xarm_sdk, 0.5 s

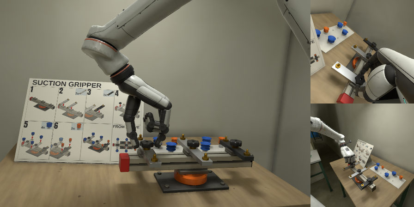R 571 52 131, -1 0 -100, -35 -94 0, 24, tips 21 35 176, 22 99 178, 9 60 103, -14 58 92, -30 56 83. Base. Camera -34 497 363, 78 -60 -16, -60 -80 6
arm.set_servo_cartesian([571.5, 51.6, 131.1, 179.7, 0.7, -20.2])
arm.set_gripper_position(148)
arm.move_thumb(20.8, 34.7, 176.5)
arm.move_index(21.6, 98.8, 177.8)
arm.move_middle(8.7, 60.4, 103.0)
arm.move_ring(-13.7, 57.5, 91.9)
arm.move_little(-30.2, 55.8, 83.3)
base.move(0.0, 0.0, 0.0)

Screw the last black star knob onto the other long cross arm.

arm.set_servo_cartesian([572.6, 51.3, 131.0, 179.6, 0.6, -19.8])
arm.set_gripper_position(18)
arm.move_thumb(21.1, 40.8, 176.8)
arm.move_index(21.5, 88.4, 177.9)
arm.move_middle(8.8, 61.0, 104.5)
arm.move_ring(-13.8, 57.5, 93.1)
arm.move_little(-29.6, 55.8, 84.2)
base.move(0.1, 0.1, 0.0)
